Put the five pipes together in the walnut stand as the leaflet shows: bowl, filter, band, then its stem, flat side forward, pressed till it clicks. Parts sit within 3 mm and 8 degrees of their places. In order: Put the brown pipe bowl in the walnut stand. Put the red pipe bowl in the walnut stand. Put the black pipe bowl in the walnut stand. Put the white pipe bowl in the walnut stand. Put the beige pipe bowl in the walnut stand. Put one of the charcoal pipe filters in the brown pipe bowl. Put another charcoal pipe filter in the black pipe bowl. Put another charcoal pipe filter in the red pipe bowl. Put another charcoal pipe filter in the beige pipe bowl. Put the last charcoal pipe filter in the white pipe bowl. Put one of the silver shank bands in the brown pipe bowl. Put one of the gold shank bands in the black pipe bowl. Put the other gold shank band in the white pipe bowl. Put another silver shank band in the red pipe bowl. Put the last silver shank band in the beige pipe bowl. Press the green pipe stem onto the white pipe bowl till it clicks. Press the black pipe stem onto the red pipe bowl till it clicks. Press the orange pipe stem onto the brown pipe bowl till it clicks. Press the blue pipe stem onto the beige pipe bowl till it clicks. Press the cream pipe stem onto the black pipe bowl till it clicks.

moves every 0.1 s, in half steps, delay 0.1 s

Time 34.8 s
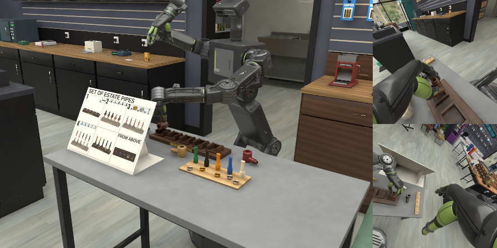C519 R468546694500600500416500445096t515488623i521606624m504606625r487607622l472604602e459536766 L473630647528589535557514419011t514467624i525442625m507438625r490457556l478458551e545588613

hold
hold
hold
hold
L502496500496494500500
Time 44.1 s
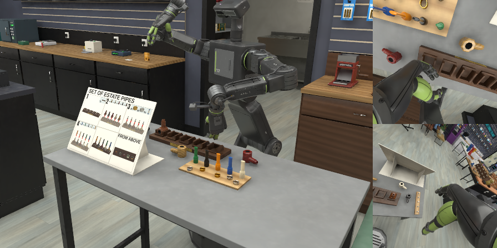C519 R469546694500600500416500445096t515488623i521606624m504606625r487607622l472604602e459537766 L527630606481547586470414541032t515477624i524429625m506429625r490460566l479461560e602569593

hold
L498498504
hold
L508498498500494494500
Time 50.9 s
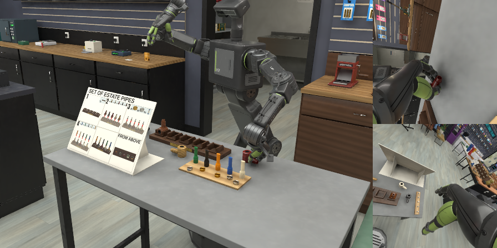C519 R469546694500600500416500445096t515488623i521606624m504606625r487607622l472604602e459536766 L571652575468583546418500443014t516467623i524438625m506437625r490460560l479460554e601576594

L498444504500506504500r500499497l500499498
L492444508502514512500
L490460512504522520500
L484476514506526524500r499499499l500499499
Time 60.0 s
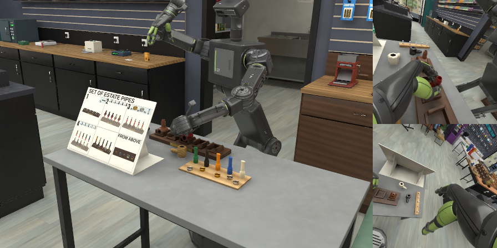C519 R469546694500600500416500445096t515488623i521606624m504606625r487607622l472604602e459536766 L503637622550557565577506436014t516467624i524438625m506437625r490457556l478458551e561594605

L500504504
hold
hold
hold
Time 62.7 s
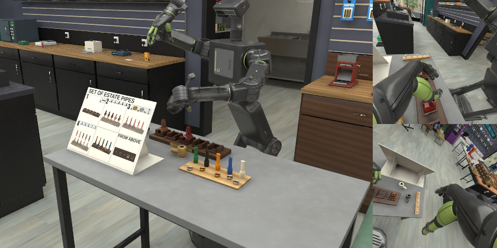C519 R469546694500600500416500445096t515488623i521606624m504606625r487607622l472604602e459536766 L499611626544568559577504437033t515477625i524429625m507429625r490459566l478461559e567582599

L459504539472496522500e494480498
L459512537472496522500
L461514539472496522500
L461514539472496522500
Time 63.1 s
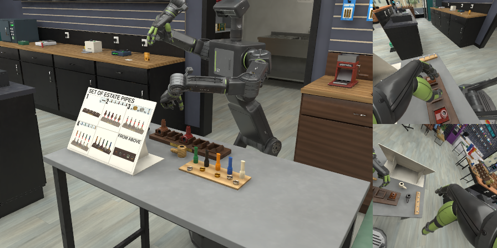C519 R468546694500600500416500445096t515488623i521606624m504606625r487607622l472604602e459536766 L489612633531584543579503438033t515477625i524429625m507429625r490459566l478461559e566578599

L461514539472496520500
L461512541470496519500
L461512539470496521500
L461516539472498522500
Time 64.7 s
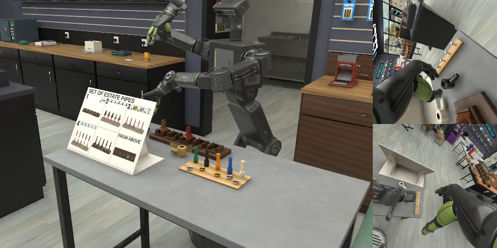C519 R468546694500600500416500445096t515488623i521606624m504606625r487607622l472604602e459536766 L451633663474588460584500446033t515477625i524429625m507429625r490459566l478461559e538576615

L494558508
L500542502498500502500
L504522500
L504508498
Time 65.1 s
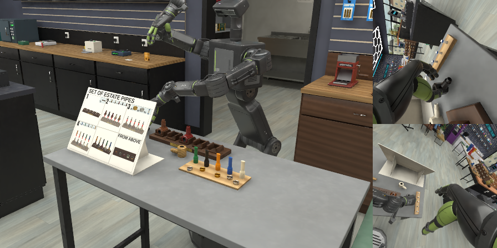C519 R468546694500600500416500445096t515488623i521606624m504606625r487607622l472604602e459536766 L449644665472585455585500447033t515477625i524429625m507429625r490459566l478461559e535585621

hold
hold
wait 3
L504496498
hold
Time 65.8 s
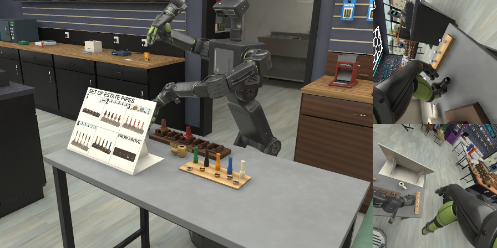C519 R468546694500600500416500445096t515488623i521606624m504606625r487607622l472604602e459536766 L449645664472585455585500447033t515477625i524429625m507429625r490459566l478461559e535585621

L502496498
hold
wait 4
L502502500498498502500
L502508498496496502500
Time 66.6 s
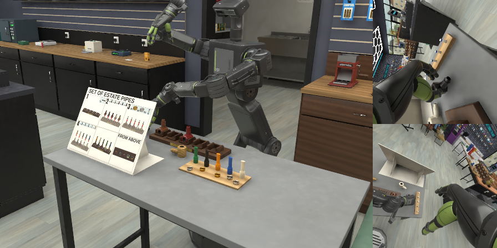C519 R468546694500600500416500445096t515488623i521606624m504606625r487607622l472604602e459536766 L449644664472585455585500447033t515477625i524429625m507429625r490459566l478461559e536585621

L502516498
L502522500
L504526500
L504524500t500497500i500503500m500503500
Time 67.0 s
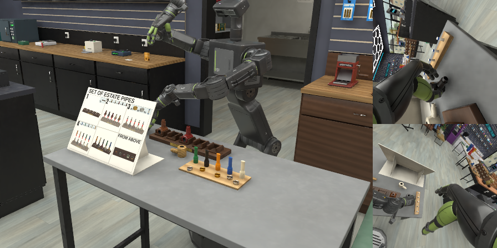C519 R468546695500600500416500445096t515488623i521606624m504606625r487607622l472604602e459536766 L449649664472584453586500448033t515477625i524429625m507429625r490459566l478461559e536589622

L502514498t500492499i500502500r500500499
L502506500t500497500i500502500r500501500
Lt501491498i500503499m500503499r500500499l501500499
L502498500t500502500i500501500m500500501r500501500l501500500
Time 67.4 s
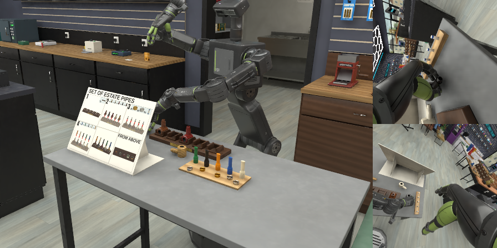C519 R468546694500600500416500445096t515488623i521606624m504606625r487607622l472604602e459536766 L449652664472583453586500448025t515472624i524431625m507432625r490459566l478461559e536590623

Lt500497500i500504500m500505500
Li500509501m500504501
Lm500505500
Lt500502500i500505500m499500500
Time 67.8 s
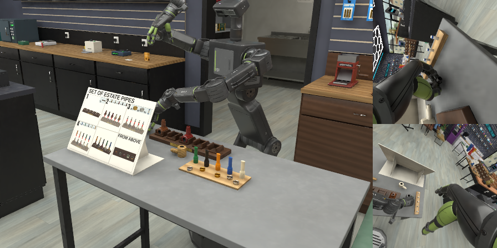C519 R468546694500600500416500445096t515488623i521606624m504606625r487607622l472604602e459536766 L449652664472583453586500448020t515470624i524436625m507435625r490460566l479461559e536590623

Lt500495499i500501499m500503499r500499500
Lt502483495i499505497m500507497r500499498l500500498
Lt503472490i498510496m500512495r500500497
Lt503473489i498512495m499513494r500500497l500500497
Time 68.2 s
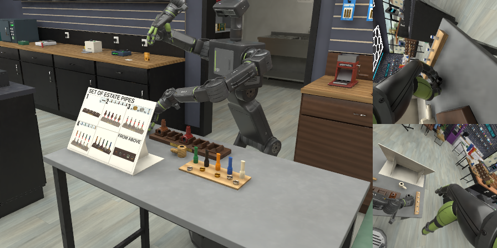C519 R468546694500600500416500445096t515488623i521606624m504606625r487607622l472604602e459536766 L449652664472583453586500448016t515469624i524439625m507437625r490460565l479460558e536590623

Lt503474490i498513495m499514494r500500497
Lr500500497l501499498
Lr500500497l501499498
Lr500500497l501499498
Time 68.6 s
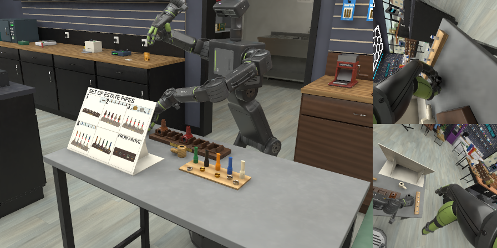C519 R468546695500600500416500445096t515488623i521606624m504606625r487607622l472604602e459536766 L449652664472583453586500448014t516468624i524439625m507437625r490460562l479460556e536590623

hold
L504494500r500499497l500500498
L504470500e496478494
L502444498e494460488
L502428498504500496500r499499498l500499498
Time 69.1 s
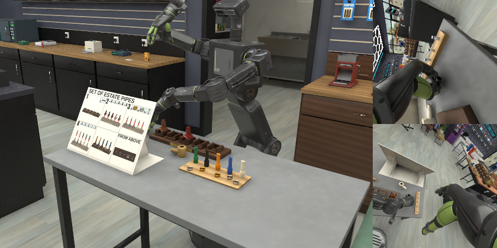C519 R468546694500600500416500445096t515488623i521606624m504606625r487607622l472604602e459536766 L449650664472583453586500448014t516468624i524440625m507437625r490459558l479459553e536588622

L504424496508498488500
L506430492514498480500
L506444488518498474500r500498499
L506458486520496472500
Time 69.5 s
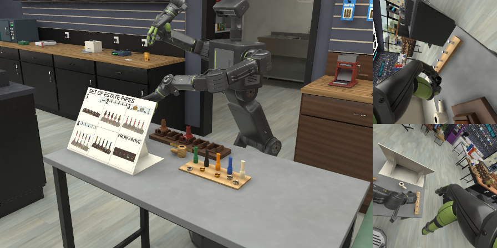C519 R468546695500600500416500445096t515488623i521606624m504606625r487607622l472604602e459536766 L449635663479588458586496449014t516468624i524440625m507437625r490459556l478458551e535577619

L508470488522496472500
L508474490522498472500
L508474490522498472500
L508476490520496472500
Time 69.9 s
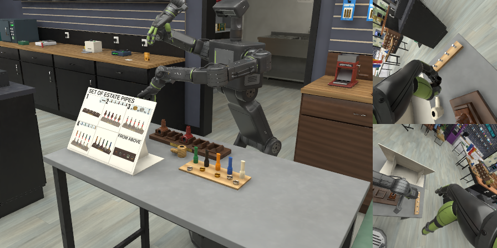C519 R468546694500600500416500445096t515488623i521606624m504606625r487607622l472604602e459536766 L451628661499596473585487449014t516468624i524440625m507437625r490457556l478458551e534572619

L508476490520496472500
L508476490522498472500
L508478488522498472500
L510478486522496472500
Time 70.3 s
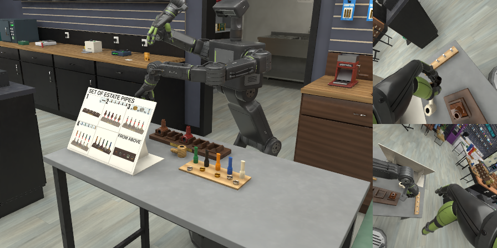C519 R468546694500600500416500445096t515488623i521606624m504606625r487607622l472604602e459536766 L453623660520597490582478448014t516468624i524440625m507437625r490457556l478458551e532572621

L514476484522496474500
L520474482526498476500
L526472476528498478500
L531470471528498480500e504498498
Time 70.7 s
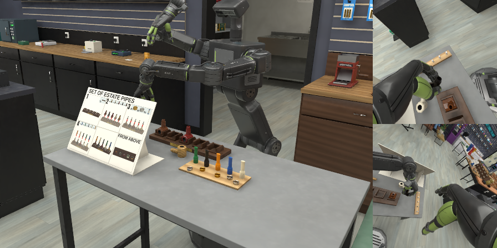C519 R468546695500600500416500445096t515488623i521606624m504606625r487607622l472604602e459536766 L457617657541591511578472443014t516468624i524440625m507437625r490457556l478458551e530572624

L537468467530498485500e506500488
L545466463532498489500e520508474
L551468461534498491500e533512467
L557466455534498495500e539518461
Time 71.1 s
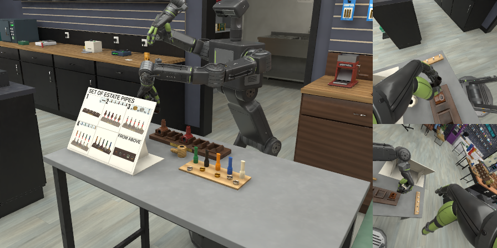C519 R468546695500600500416500445096t515488623i521606624m504606625r487607622l472604602e459536766 L464611651549582529576477439014t516468624i524440625m507437625r490457556l478458551e533573621

L561466453536498499500e545526459
L563474453536496501500e551530459
L561488455534496501500e551532465
L557516459532498501500e544540477
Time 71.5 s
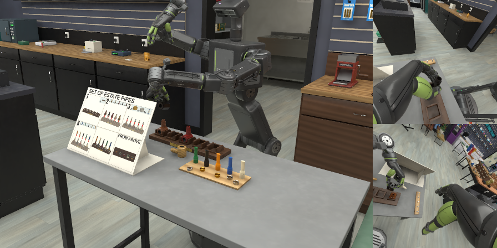C519 R468546694500600500416500445096t515488623i521606624m504606625r487607622l472604602e459536766 L477604642549571551577493436014t516468624i524440625m507437625r490457556l478458551e544578611

L549544465528498500500e536548489
L532564477520498500500e518544500
L520578488512500500500
L510578496
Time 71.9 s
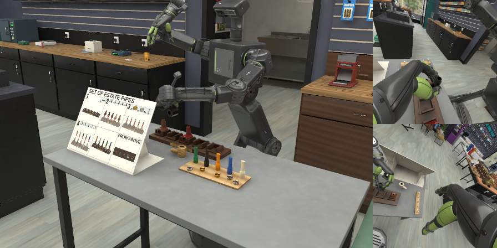C519 R469546694500600500416500445096t515488623i521606624m504606625r487607622l472604602e459536766 L487613634547559565578507438014t516468624i524440625m507437625r490457556l478458551e553587607

L504572502
L502552504
L504532502
L504514502
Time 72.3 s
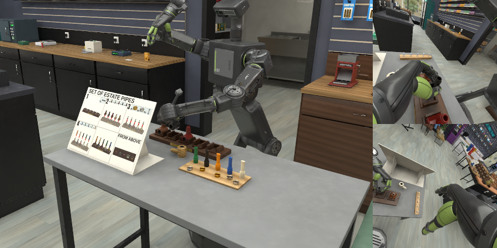C519 R468546694500600500416500445096t515488623i521606624m504606625r487607622l472604602e459536766 L488628634547557567578508438014t516468624i524440625m507437625r490457556l478458551e552594611

hold
hold
hold
hold
L500496502t504474490i497512496m499515493
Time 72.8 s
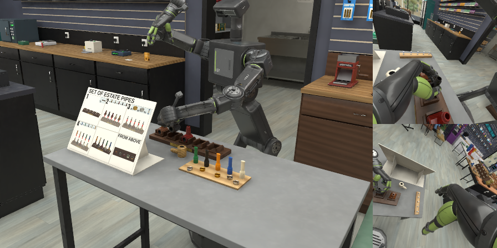C519 R469546694500600500416500445096t515488623i521606624m504606625r487607622l472604602e459536766 L488630634547558566578508438014t516468624i524440625m507437625r490457556l478458551e551595611

L500496504
hold
hold
hold
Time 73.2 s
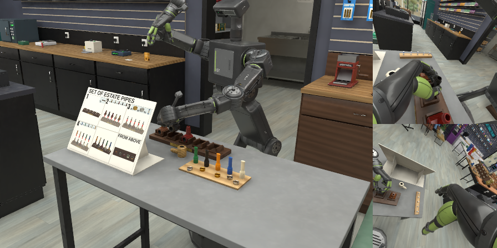C519 R468546694500600500416500445096t515488623i521606624m504606625r487607622l472604602e459536766 L488630634547558566578508438014t517468624i524439625m507438625r490457556l478458551e551595611

hold
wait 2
L502500500
L502504498500498502500
L502506500
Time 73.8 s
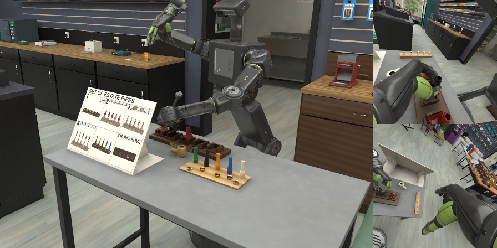C519 R468546694500600500416500445096t515488623i521606624m504606625r487607622l472604602e459536766 L488630634547558566578508438014t517468624i524439625m507438625r490457556l478458551e551595611

L504508502
L502512502t502475490
L502516502
L504518506
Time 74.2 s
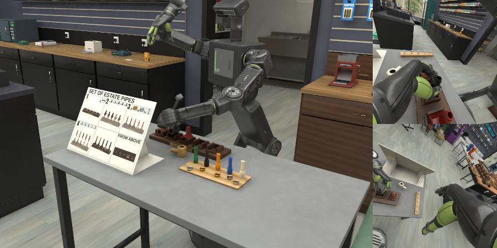C519 R468546694500600500416500445096t515488623i521606624m504606625r487607622l472604602e459536766 L488634634546558567578508438014t517468624i524439625m507438625r490457556l478458551e551596612

L506518508498500500500
L506518506
L504516502
L502510502
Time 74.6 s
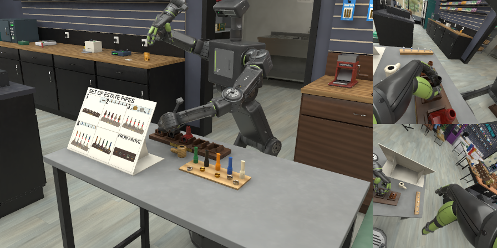C519 R468546694500600500416500445096t515488623i521606624m504606625r487607622l472604602e459536766 L488638635546559567578508439014t517468624i524439625m507438625r490457556l478458551e551598613

L502504502
Lt501475490
L504500502
hold
hold
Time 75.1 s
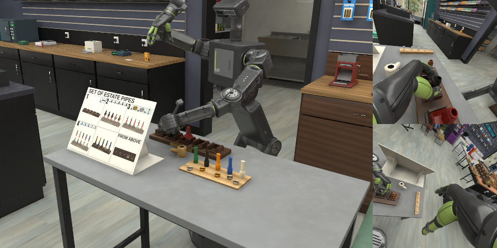C519 R469546694500600500416500445096t515488623i521606624m504606625r487607622l472604602e459536766 L488639634546559567578508438014t517468624i524439625m507438625r490457556l478458551e550598614

Lt500487496i499506498m499507497
Lt500501500i500501500m500501500
Lt500502500i500498500m500498500
Lt500504500i500496500m500496500
Lt500503500i500495500m500495500
Lm500497500
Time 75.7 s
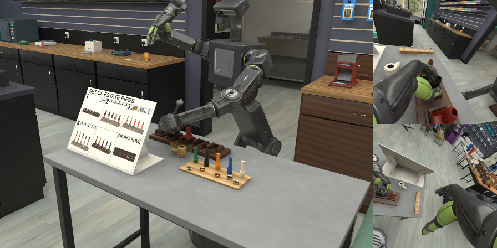C519 R468546694500600500416500445096t515488623i521606624m504606625r487607622l472604602e459536766 L488639635546559566578508438021t517471624i524436625m507435625r490457556l478458551e550598614

Lt499502500i500497500r500501502l500502502
Lr500502506l500502505
Lr500502504l500501504
Lr500503505l500501503
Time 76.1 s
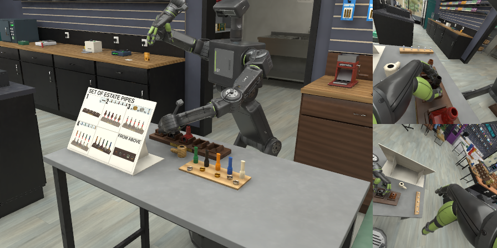C519 R468546694500600500416500445096t515488623i521606624m504606625r487607622l472604602e459536766 L488639634546559566578508438026t516473624i524433625m507433625r490459559l478460554e550598614

Lt499501500r500502504l500500502
hold
Ll501500502
L502482502t500503500i500497500m500497500r500500502
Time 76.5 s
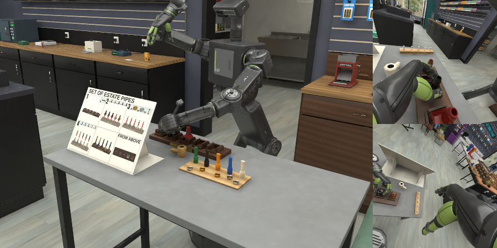C519 R468546694500600500416500445096t515488623i521606624m504606625r487607622l472604602e459536766 L488639634546559567578508438026t515474624i524432625m507433625r490461564l478460557e550598614

L502454502r500499501l501500502
L502430502r500499501e512472478
L502422502r500499501l500500502e512466476
L500422502498498500500
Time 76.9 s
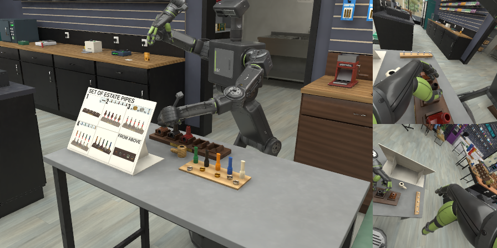C519 R468546694500600500416500445096t515488623i521606624m504606625r487607622l472604602e459536766 L488629635546559566578508438032t515477624i524430625m507430625r490460565l479461559e553595611

L496420502494496500500
L490422502488492500500
L484434502480486500500
L478458502474482502500
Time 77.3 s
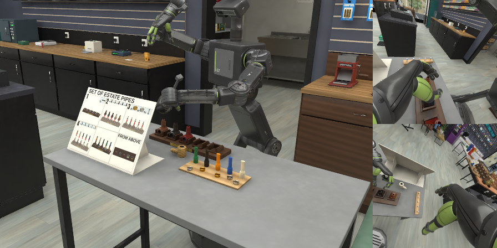C519 R468546694500600500416500445096t515488623i521606624m504606625r487607622l472604602e459536766 L486613634544563564581503442032t515477624i524430625m507430625r490460566l479461560e556588606

L474484502470480501500
L474506502468480499500
L474510502468480501500
L474510504468480501500
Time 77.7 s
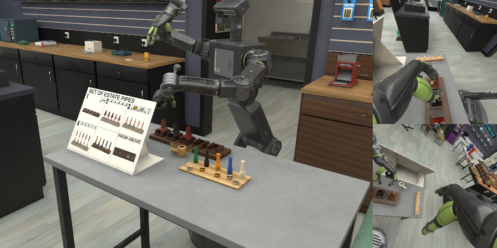C519 R469546694500600500416500445096t515488623i521606624m504606625r487607622l472604602e459536766 L480611634535577553589491455032t515477624i524429625m507430625r490460566l479461560e557582603

L474510504470480501500e498472496
L474512504470480501500e496472498
L474512502468480501500e490478502
L472512504468480501500
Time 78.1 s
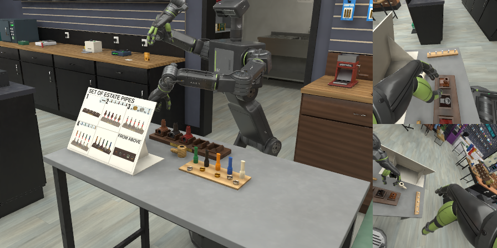C519 R469546694500600500416500445096t515488623i521606624m504606625r487607622l472604602e459536766 L473614634528588539594483472032t515477624i524429625m507430625r490460566l479461560e557577602

L472510504468480501500
L472510506468480501500
L474512506468480501500
L474514506468480501500
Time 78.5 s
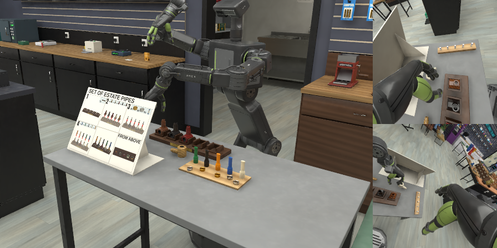C519 R468546694500600500416500445096t515488623i521606624m504606625r487607622l472604602e459536766 L466618633523595520597478492032t515477624i524429625m507430625r490460566l479461560e554572604

L474512504470480501500
L472512504470480501500
L472512504468480501500
L472514504468482499500
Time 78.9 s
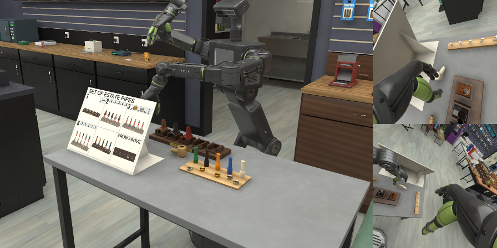C519 R468546694500600500416500445096t515488623i521606624m504606625r487607622l472604602e459536766 L459622633521598499597480514032t515477624i524429625m507430625r490460566l479461560e544568609

L472514504468482499500
L472516504468480501500
L474514504468480501500
L472514504468480501500
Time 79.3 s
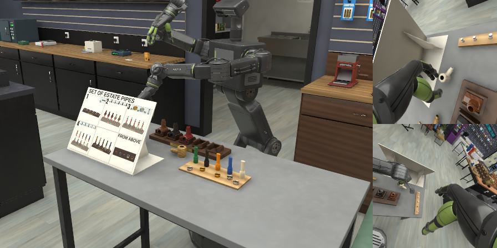C519 R468546694500600500416500445096t515488623i521606624m504606625r487607622l472604602e459536766 L453625633522596481594484530032t515477624i524429625m507430625r490460566l479461560e537567616

L472516502468480501500
L472526502468480501500e447510573
L472538502468482501500e451526579
L476550504472484502500e459554579
